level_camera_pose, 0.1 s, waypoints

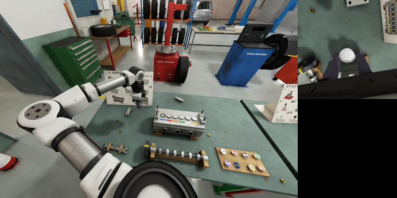R -63 479 449, 0 100 1, 14 -1 99, 34. Base. Camera 1478, 0 69 72, 100 0 0
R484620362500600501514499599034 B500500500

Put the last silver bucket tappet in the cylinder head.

R503613358500600502514498599001
